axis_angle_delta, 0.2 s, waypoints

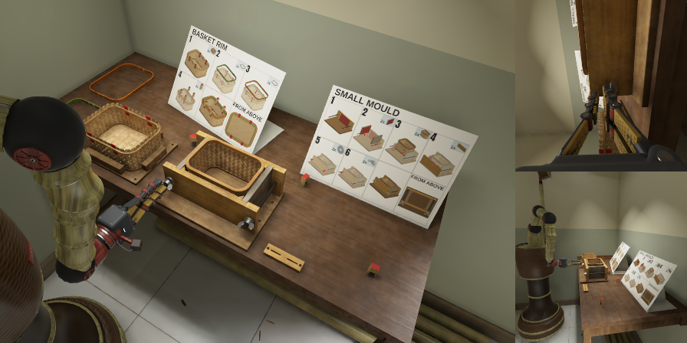R 540 36 81, 84 55 -1, -1 0 -100, 8. Base. Camera 465 -627 869, 34 57 -75, 89 -45 6

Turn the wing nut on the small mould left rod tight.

position: 1.3 0.8 0.4; rotation: 0.20 -0.93 0.31 0.1; gripper: 0.0
base: 0.0 0.0 0.0
